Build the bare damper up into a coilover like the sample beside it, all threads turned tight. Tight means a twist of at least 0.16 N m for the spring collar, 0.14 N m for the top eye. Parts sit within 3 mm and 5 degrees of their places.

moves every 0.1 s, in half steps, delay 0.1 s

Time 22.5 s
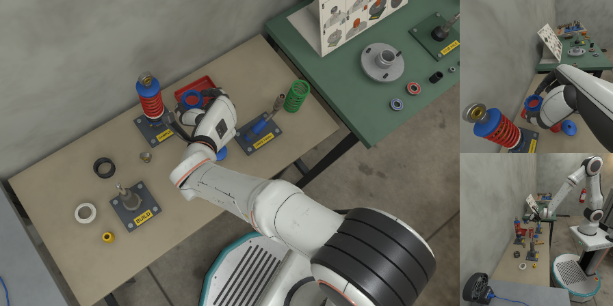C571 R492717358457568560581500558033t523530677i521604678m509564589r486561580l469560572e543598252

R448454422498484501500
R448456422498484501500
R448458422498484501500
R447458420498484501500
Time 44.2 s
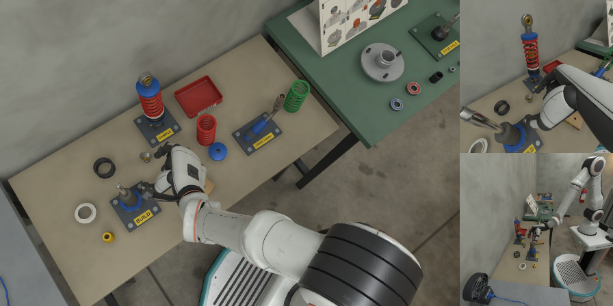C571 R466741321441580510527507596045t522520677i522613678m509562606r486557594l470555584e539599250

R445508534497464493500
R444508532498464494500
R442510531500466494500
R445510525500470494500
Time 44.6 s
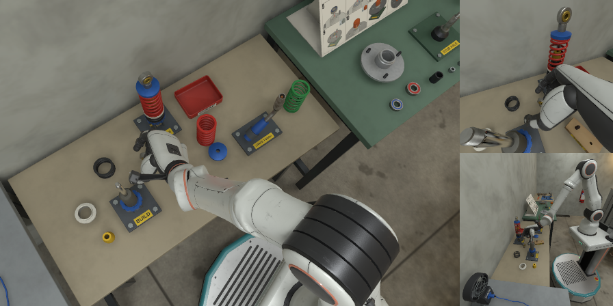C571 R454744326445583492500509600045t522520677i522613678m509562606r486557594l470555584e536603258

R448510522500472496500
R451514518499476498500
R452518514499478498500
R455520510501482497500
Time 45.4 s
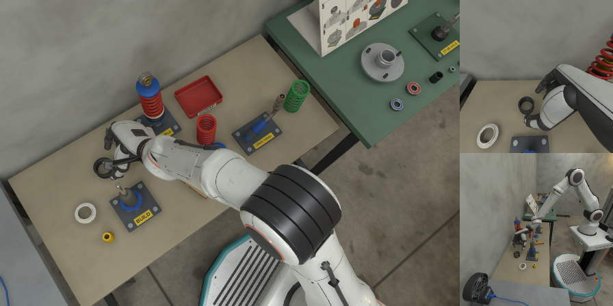C571 R437752330455586477472511595045t522520677i522613678m509562606r486557594l470555584e525614270

hold
R500498500
hold
hold
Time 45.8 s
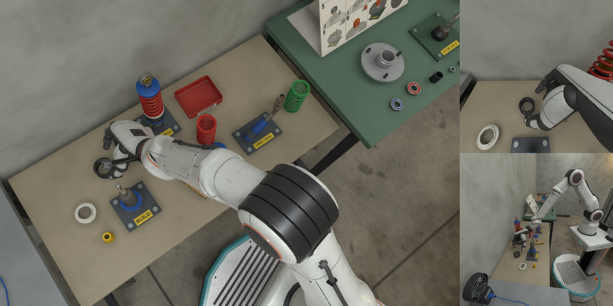C571 R436752330455586477472511595045t522520677i522613678m509562606r486557594l470555584e525614270

R496514502
R490528502
R484542498
R481544495
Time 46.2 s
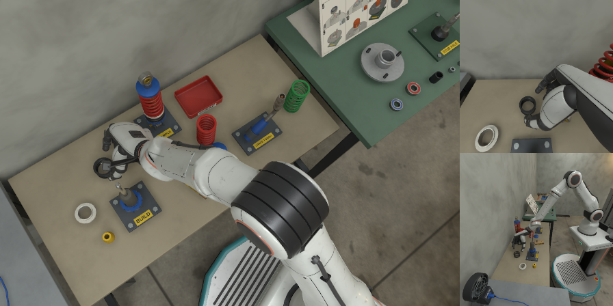C571 R434757331455586477472511595045t522520677i522613678m509562606r486557594l470555584e523617272

R482538494
R484528494
R489520494
R493518494
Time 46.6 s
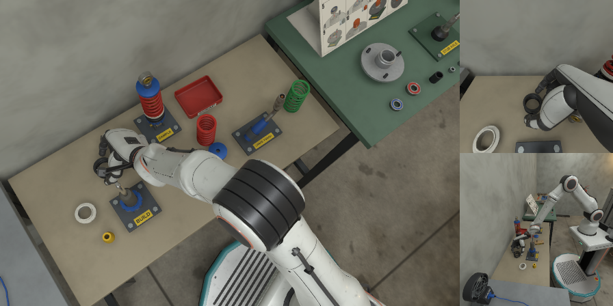C571 R430765329455586477472511595045t522520677i522613678m509562606r486557594l470555584e517623274

R497508497
R499500498
hold
Rt500503500i500497500
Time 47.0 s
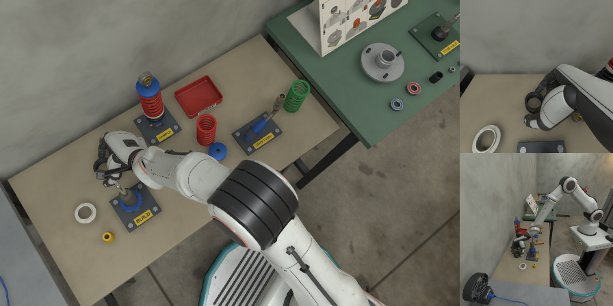C571 R429767329455586477472511595045t522520677i522613678m509562606r486557594l470555584e515624275

Rt500509500i500492500
Rt500512500i500488500
Rt500503500i500498500
Rt500508499i500492499m500500497r500500498l501501498
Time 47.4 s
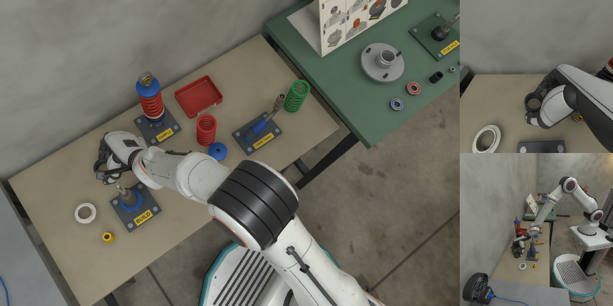C571 R429767329455586477472511595032t522529677i522604678m509562606r486557594l470555584e515624275

Rt501515497i501486497m500499495r500500496l501501496
Rt501521496i502480496r500500496
Rm500500495r500500496l501501496
Rt501520496i502480496m500500495r500500496l501501497
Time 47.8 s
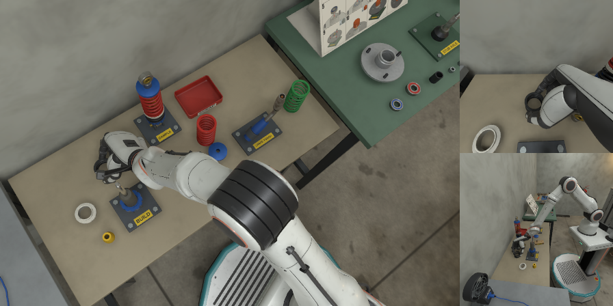C571 R429767329455586477472511595029t522531677i522603678m509561601r486557590l470556581e515624275

Rr500501496l501501497
Rm500500496r500501496l500501497
Rm500500496r500501496l500501497
hold
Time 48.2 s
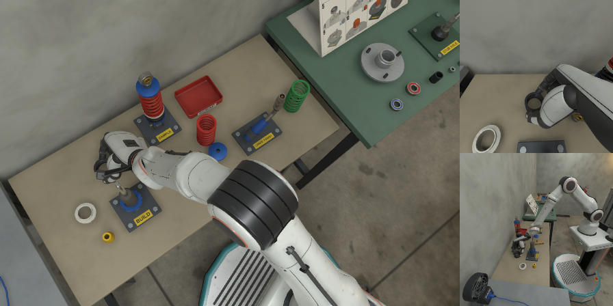C571 R429767329455586477472511595029t521531677i521602678m509561595r486558585l470558576e515624275

Rm500501496r499501496l500501497
hold
hold
R502474499m500502498r500502498l500501499
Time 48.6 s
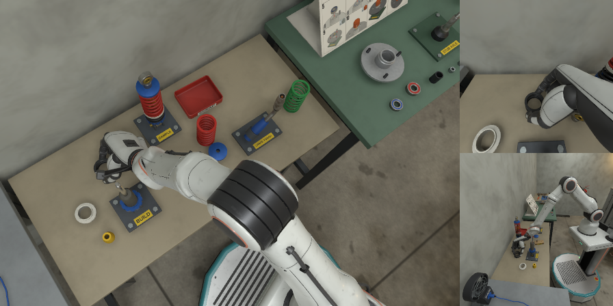C571 R429767329455586477472511595030t521531677i521602678m509562591r486559581l469559573e515624275

R504450500501502502500
R516426508500512506500
R530418514498524510500
R537410515497530512500
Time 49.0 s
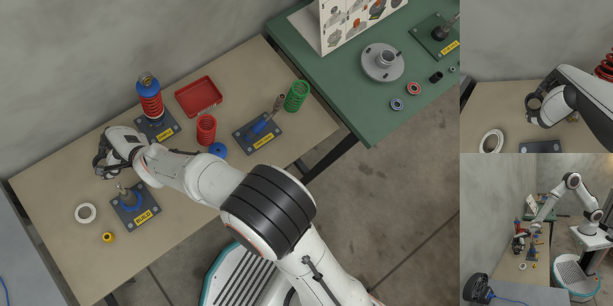C571 R431755330450585480478510597031t521531677i521602678m509564589r486560580l469560572e519619271

R539414510497532512500
R535418507498532512500
R530426500499528509500
R527432497500524506500
